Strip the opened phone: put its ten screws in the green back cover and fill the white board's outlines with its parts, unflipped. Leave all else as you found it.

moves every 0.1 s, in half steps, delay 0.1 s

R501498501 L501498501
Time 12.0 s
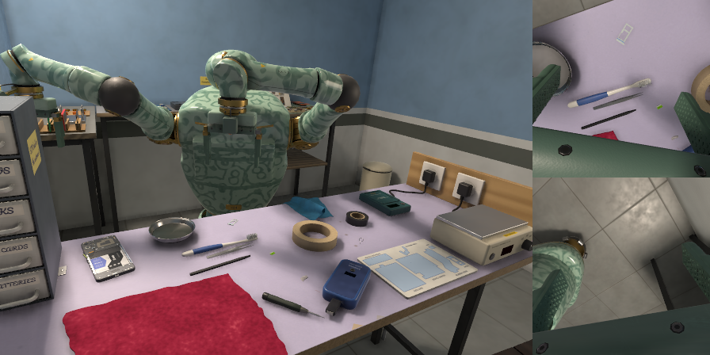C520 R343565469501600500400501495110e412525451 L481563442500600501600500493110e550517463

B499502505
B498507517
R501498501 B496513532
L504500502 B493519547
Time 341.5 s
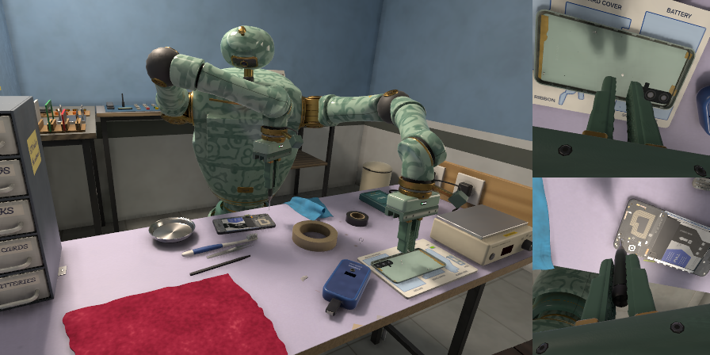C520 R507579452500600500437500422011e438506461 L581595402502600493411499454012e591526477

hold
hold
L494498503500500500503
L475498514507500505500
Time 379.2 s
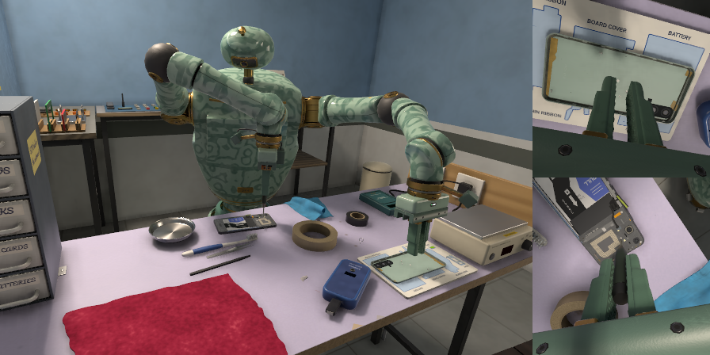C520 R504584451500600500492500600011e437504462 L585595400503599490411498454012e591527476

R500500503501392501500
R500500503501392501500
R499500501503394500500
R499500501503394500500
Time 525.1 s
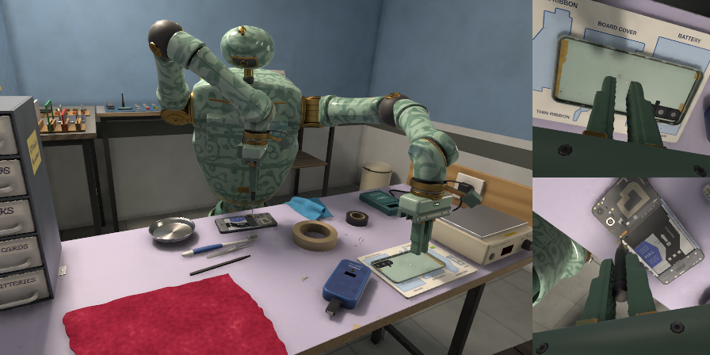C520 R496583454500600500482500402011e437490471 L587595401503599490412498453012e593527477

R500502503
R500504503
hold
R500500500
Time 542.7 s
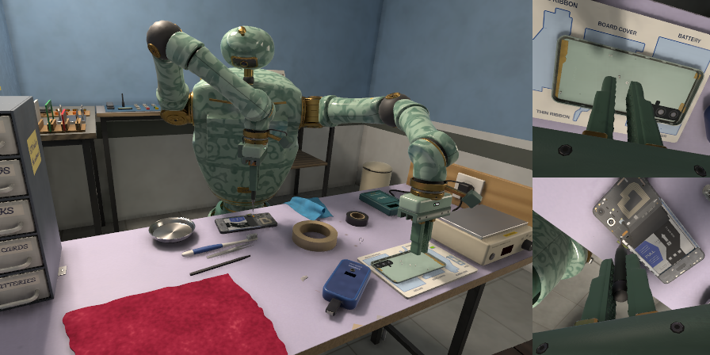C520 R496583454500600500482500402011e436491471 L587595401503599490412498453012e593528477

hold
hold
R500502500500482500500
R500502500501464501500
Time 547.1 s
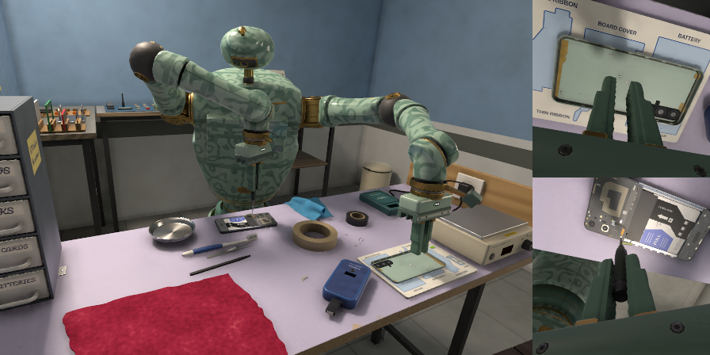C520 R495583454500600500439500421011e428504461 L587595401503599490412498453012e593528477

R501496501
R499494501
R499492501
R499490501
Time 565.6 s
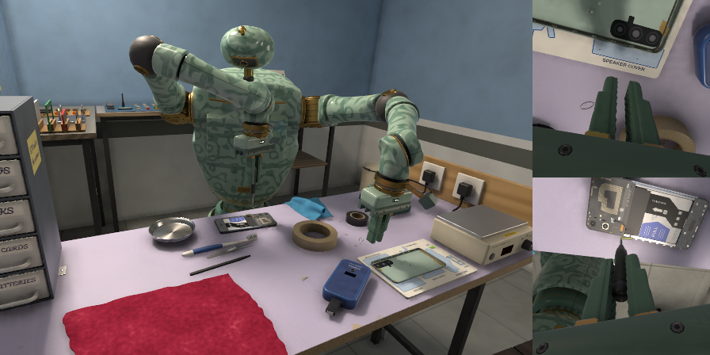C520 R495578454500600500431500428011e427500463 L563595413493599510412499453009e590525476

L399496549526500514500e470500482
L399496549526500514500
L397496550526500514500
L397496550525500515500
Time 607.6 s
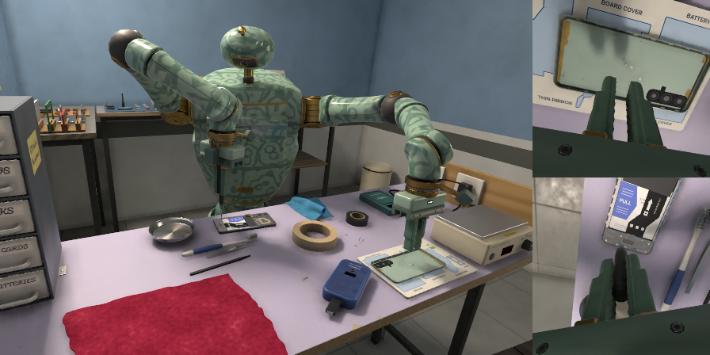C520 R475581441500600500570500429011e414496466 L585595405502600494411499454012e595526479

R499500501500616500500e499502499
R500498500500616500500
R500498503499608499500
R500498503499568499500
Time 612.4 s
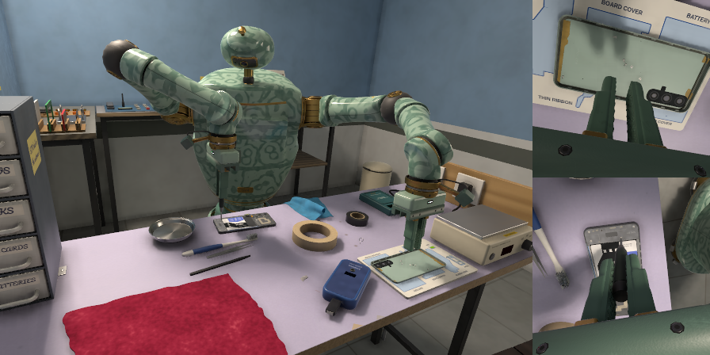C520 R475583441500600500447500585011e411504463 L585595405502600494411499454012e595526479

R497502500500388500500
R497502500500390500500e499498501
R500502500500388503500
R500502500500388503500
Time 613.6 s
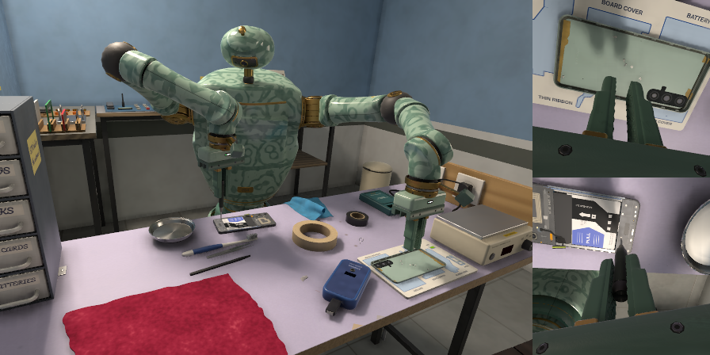C520 R475583441500600500426500433011e410505462 L585595405502600494411499454012e595526479

R500490503500514500500
R500490503500530500500
R501492501499564499500
R500494500499596499500e503494503
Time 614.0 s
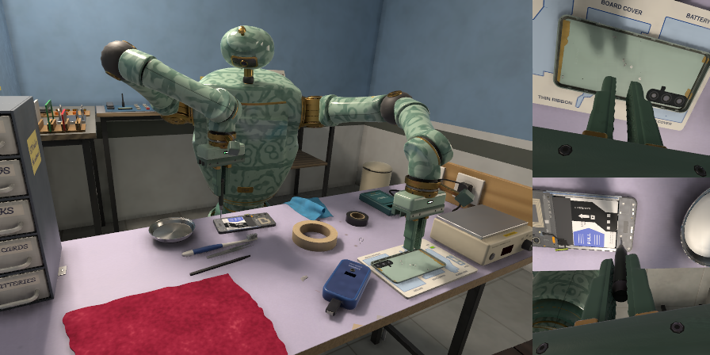C520 R475582441500600500419500442011e410504463 L585595405502600494411499454012e595526479

R499496501499610499500
R500498503499614499500
R501498501499614499500e504496502
R500500500499612499500
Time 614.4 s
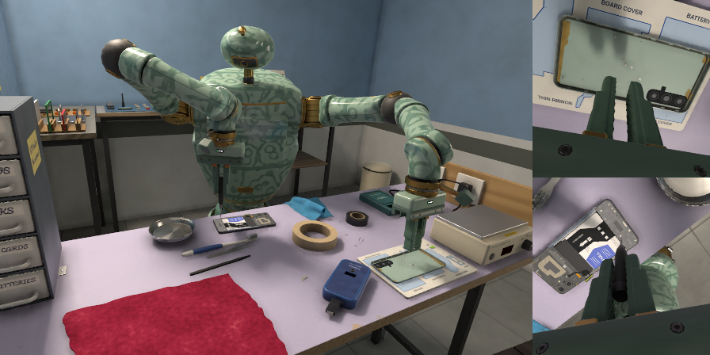C520 R475581441500600500401500516011e410503463 L585595405502600494411499454012e595526479

R500498500499612499500
R500498503499614499500e508492503
R500498503499614499500
R499500501499612499500
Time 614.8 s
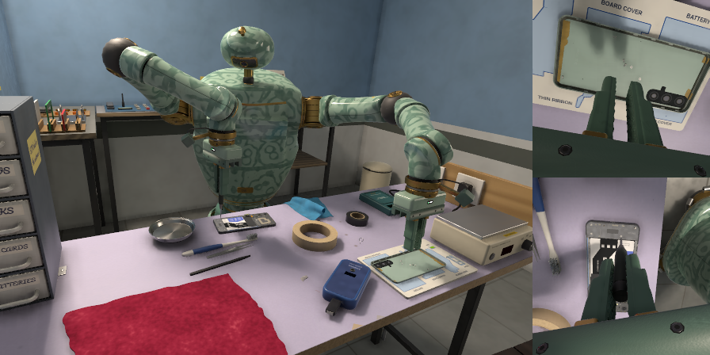C520 R475581441500600500448500585011e411502464 L585595405502600494411499454012e595526479

R500500500499614499500
R500498500499614499500
R501498501499612499500e507490505
R500498503499614499500
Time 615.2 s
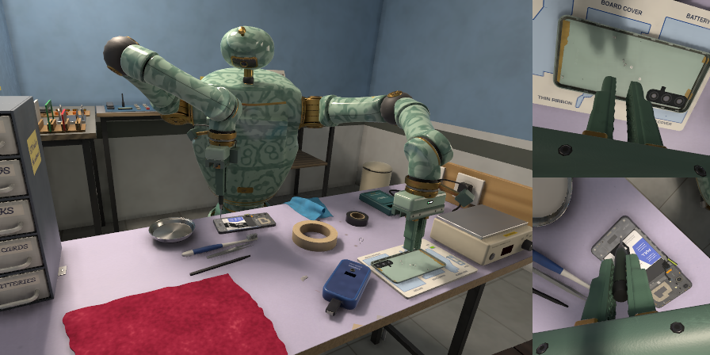C520 R475581441500600500530500595011e411501464 L585595405502600494411499454012e595526479

R499498501499614499500
R500500500499614499500
R500498500500612500500
R499498501500612500500
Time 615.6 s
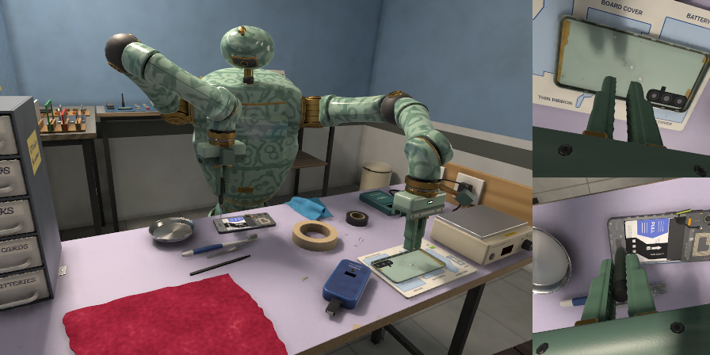C520 R475581441500600500592500539011e412500465 L585595405502600494411499454012e595526479

R499498501499614499500e511488506
R499500501497614500500
R501498501497614500500
R499498501499606499500
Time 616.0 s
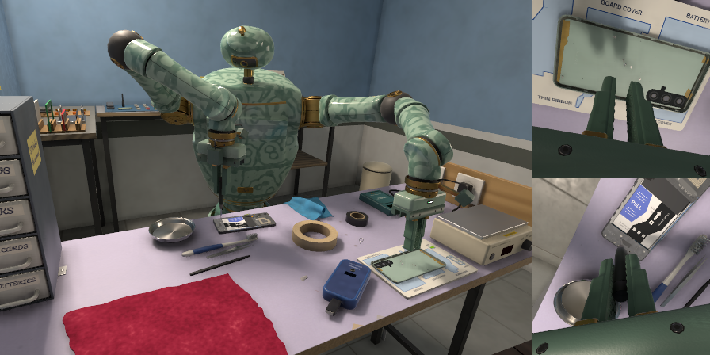C520 R475581441500600500590500456011e414497466 L585595405502600494411499454012e595526479

R499498501501566499500
R500500503500522500500
R501500501
R500498500500500500500
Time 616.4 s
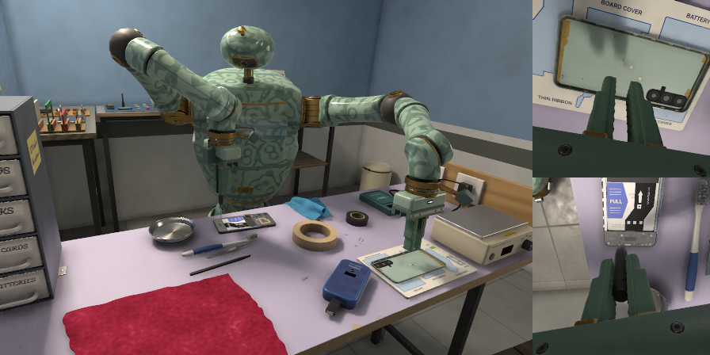C520 R475581441500600500557500418011e414496466 L585595405502600494411499454012e595526479

hold
hold
R501504501
R500510500
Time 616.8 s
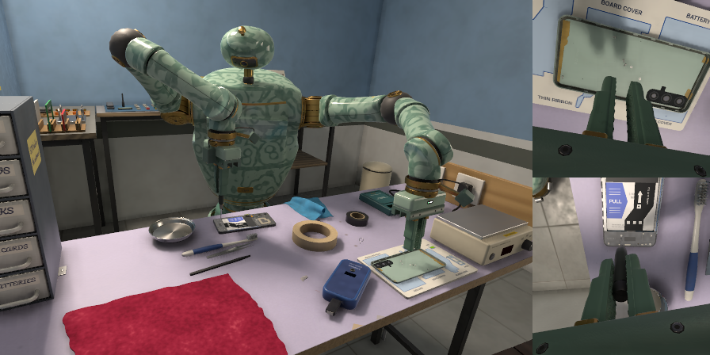C520 R475581441500600500557500418011e414496466 L585595405502600494411499454012e595526479

R499510501
R499506501
hold
hold
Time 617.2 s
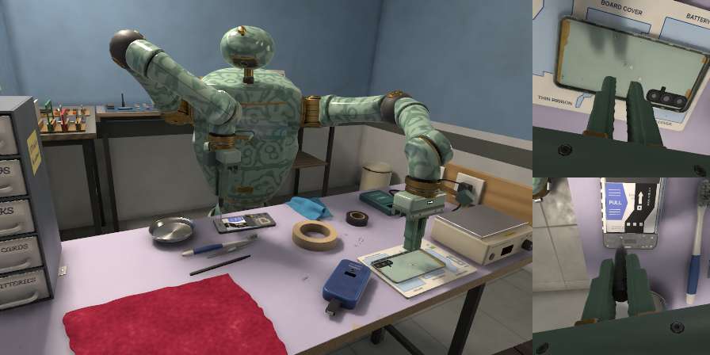C520 R475583441500600500557500418011e415497466 L585595405502600494411499454012e595526479

R500502500500484500500
R501502501500464500500
R500502503500444500500
R499502501500428500500
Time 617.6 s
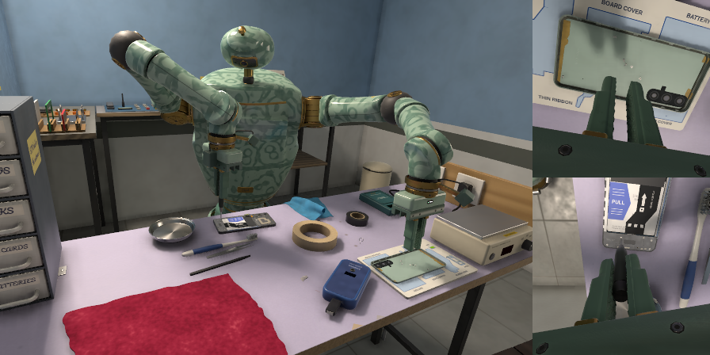C520 R475583441500600500567500426011e415498465 L585595405502600494411499454012e595526479

R500502500500412500500
R501502501501400501500
R500502503501394501500
R500502503503394500500
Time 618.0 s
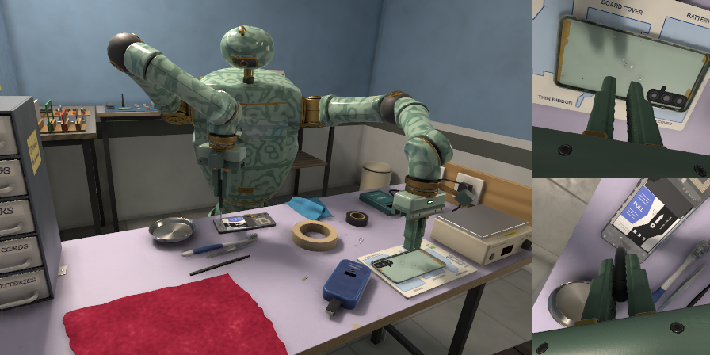C520 R475583441499600500598500480011e414500464 L585595405502600494411499454012e595526479

R499502501503396500500e496504498
R500502503503396500500
R500502503501394501500
R500500503501394501500
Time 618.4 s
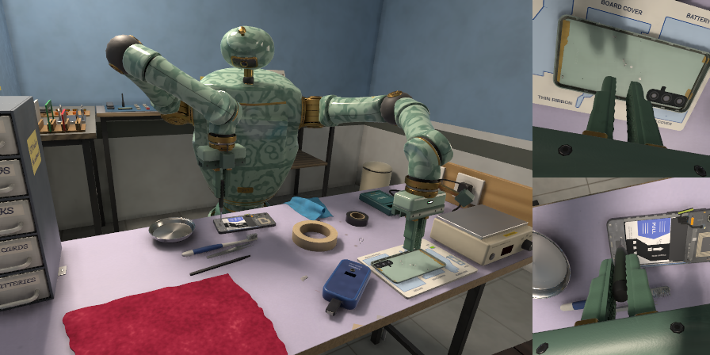C520 R475583441500600500583500555011e413501464 L585595405502600494411499454012e595526479

R499500501503394500500
R499500501503394500500
R499500501500396500500
R499500501500396500500e500500500
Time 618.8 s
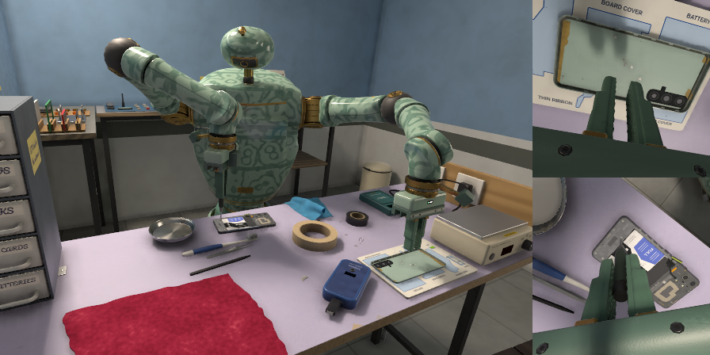C520 R475583441500600500518500598011e412502463 L585595405502600494411499454012e595526479

R499500501501396501500
R499500501500396503500
R499500501501396501500
R499500501501396501500
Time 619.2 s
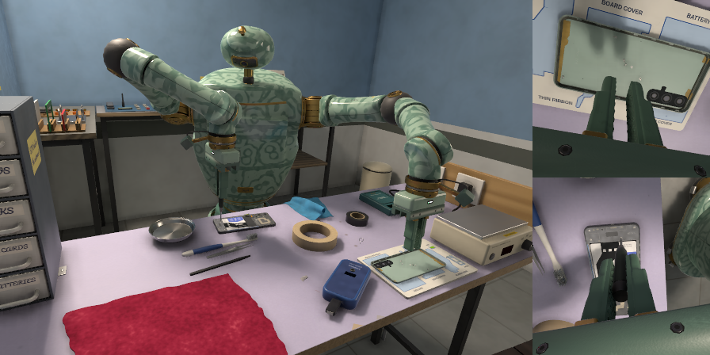C520 R475583441500600500443500582011e411503463 L585595405502600494411499454012e595526479

R499500501501396501500
R499500501501396501500
R500500500501396501500
R500500500500396500500e499498501
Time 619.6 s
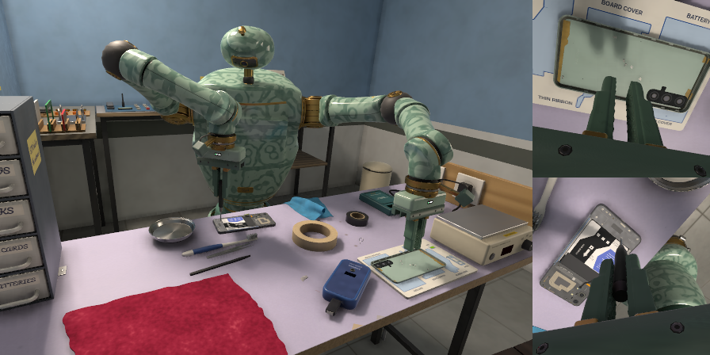C520 R475583441500600500401500517011e410504462 L585595405502600494411499454012e595526479

R500500500500396500500
R500500500500402500500
R500500500500440500500
R500500500500480500500
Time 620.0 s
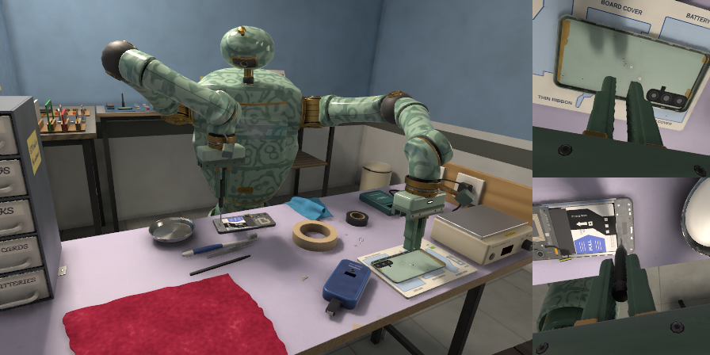C520 R475583441500600500417500444011e410504462 L585595405502600494411499454012e595526479

hold
hold
hold
R500498503
hold
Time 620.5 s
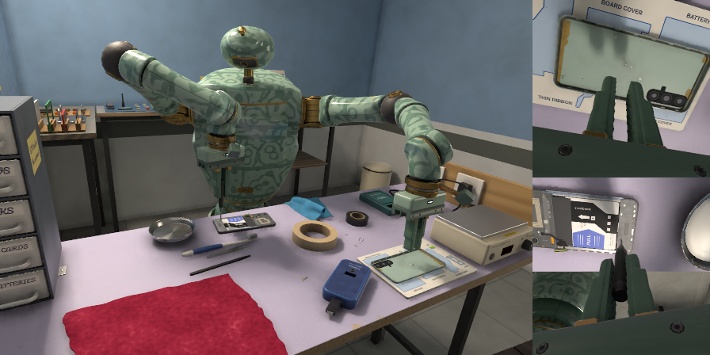C520 R475583441500600501423500437011e410504462 L585595405502600494411499454012e595526479

R499496501
hold
R500496500
R501496501
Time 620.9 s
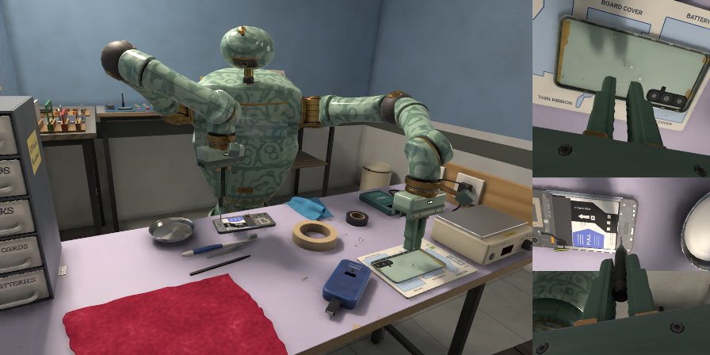C520 R475583441500600500423500437011e410504463 L585595405502600494411499454012e595526479

hold
R500496503
R499494501
R500492500
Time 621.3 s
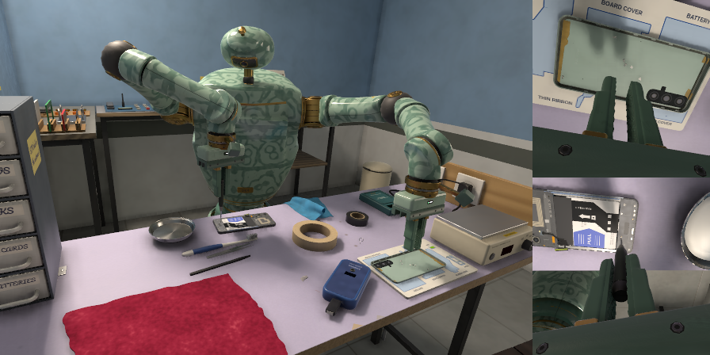C520 R475583441500600500422500437011e410504463 L585595405502600494411499454012e595526479

R500490500
R499488501
R499488501
R501488501
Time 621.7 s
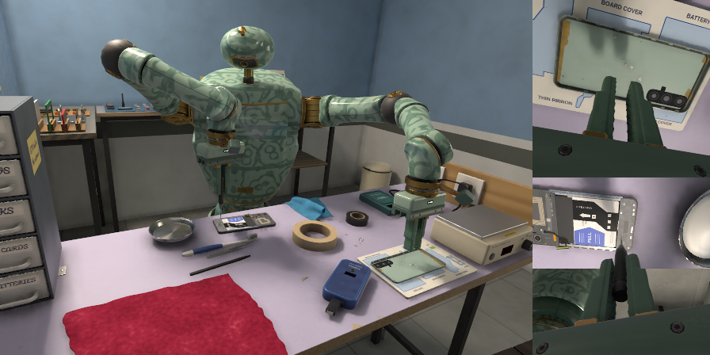C520 R475581441500600500423500437011e410503463 L585595405502600494411499454012e595526479

R501488501
R500490503
R499492501
hold
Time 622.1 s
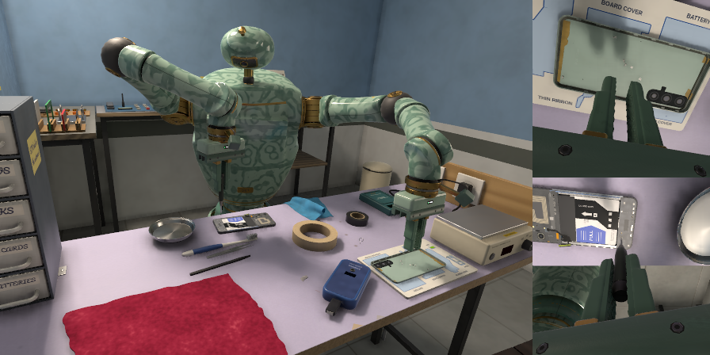C520 R475578441500600500422500437011e410502464 L585595405502600494411499454012e595526479

hold
hold
L470498509506498503503
R500498503 L440498517512496508500
L415498523517496509495
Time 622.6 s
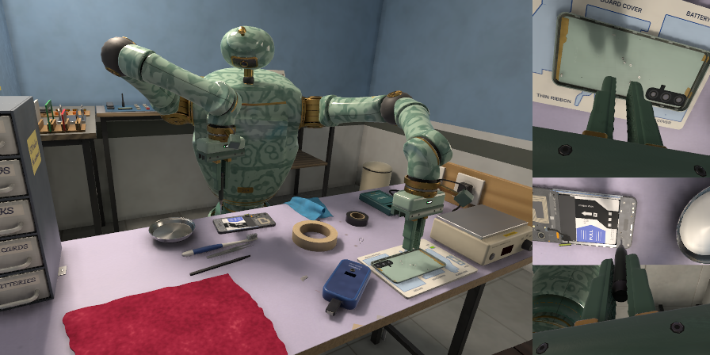C520 R475578441500600500423500437011e410502464 L583595405501600496412499453015e594526478

L401498528518494511500
L394498529519494512500
L394496529521494514500e460496474
L395496528521494514500
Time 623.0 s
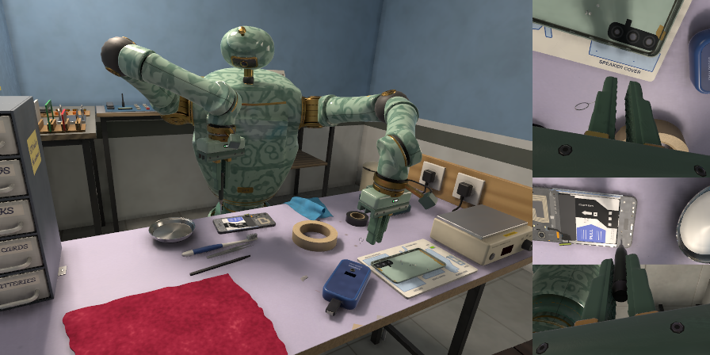C520 R475578441500600500423500437011e410502464 L562595411494599509414499449010e588526474

L394496526521494514500
L393498528521496514500
L395498528521496514500
L395496528519494515500
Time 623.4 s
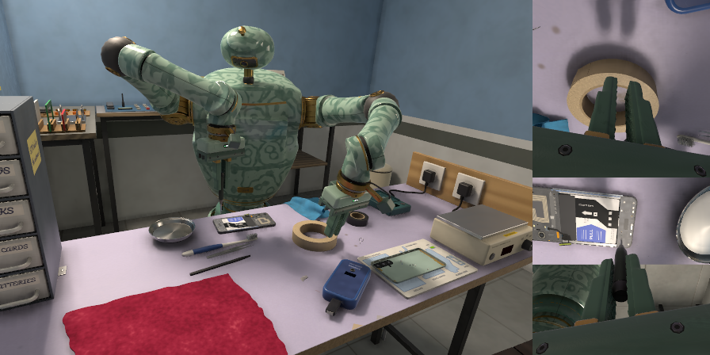C520 R475578441500600500423500437011e410502464 L539595417484596524416500446010e578526469

L395496528519494515500
L395494528519494515500
L394494526519494515500
L394494526519494515500
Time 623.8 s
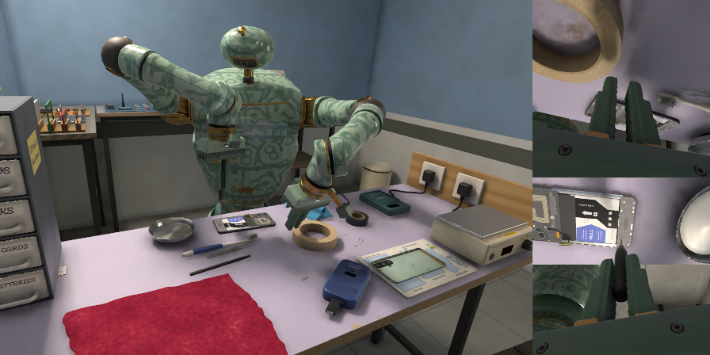C520 R475578441500600500423500437011e410502464 L516594424473589537419500442010e568530464

L394496526519494515500
L395496528519494515500
L398498528516494515500
L412512534514496512500
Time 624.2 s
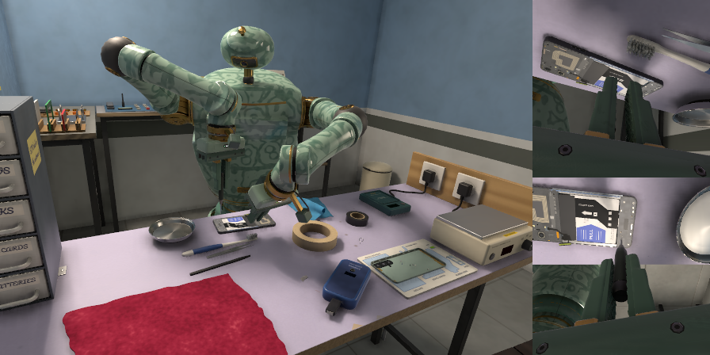C520 R475578441500600500423500437011e410502464 L493593430463579548421500438010e556536461

L430526542507498507500
L453526537503498503500
L470518530
L479508525
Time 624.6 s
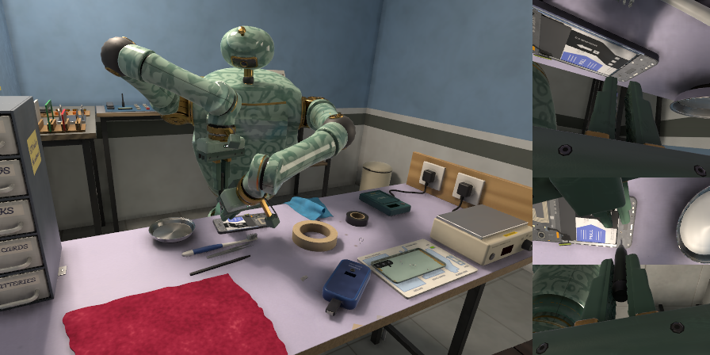C520 R475578441500600500423500437011e410502464 L478597438457573553423501437010e550542461

L483502523499500501500
L491500514
hold
hold
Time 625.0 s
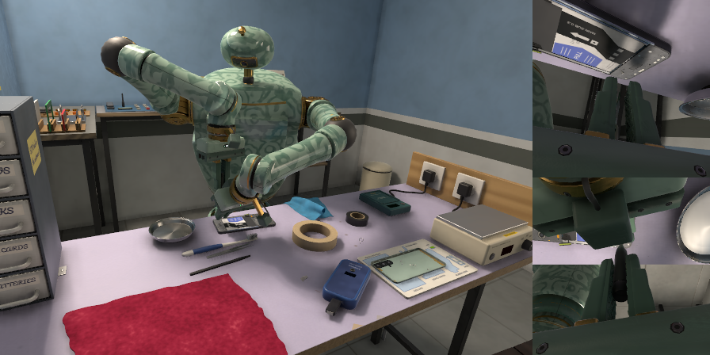C520 R475578441500600500423500437011e410502464 L474598442457573553423500437010e551543461

hold
hold
L501500501
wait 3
L500500500500500500497
hold
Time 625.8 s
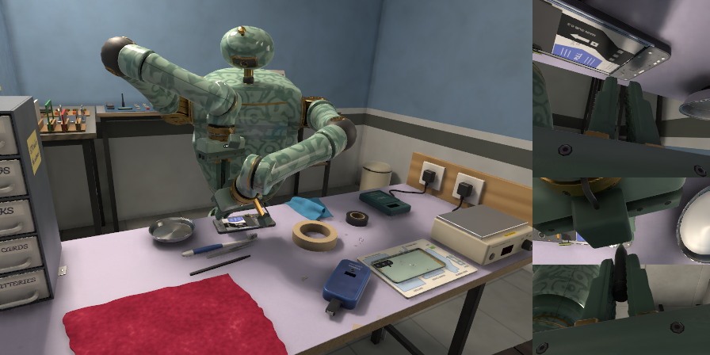C520 R475578441500600500423500437011e410502464 L474599442457573553423500437010e551543461

hold
L501498501500500500497
hold
hold
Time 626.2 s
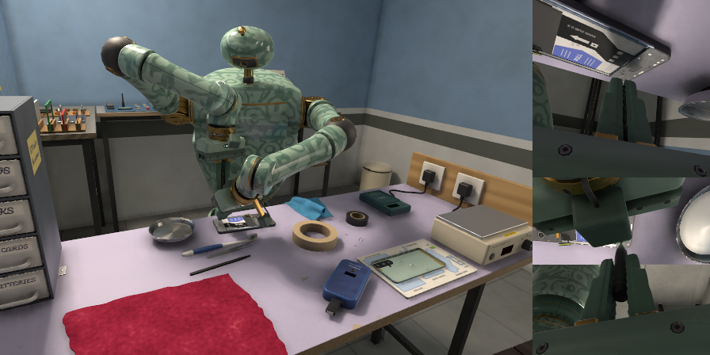C520 R475578441500600500422500437011e410502464 L474599442457573553423500437001e551543461

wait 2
R499494501 L499498501500500500509
R499488501
R501482501
R501478501
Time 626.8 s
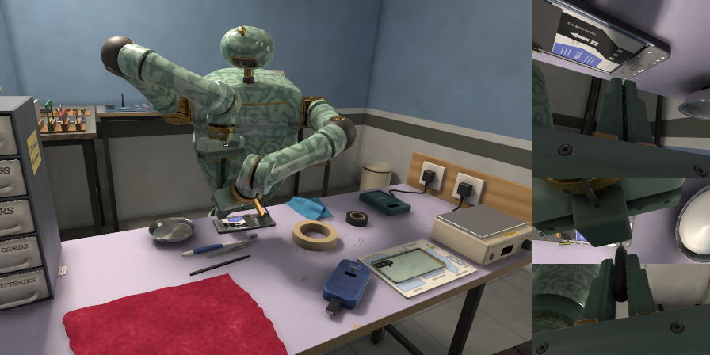C520 R475577441500600500423500437011e409501464 L474598442457573553423500437001e551543461

R501482501 L501504501
hold
hold
hold
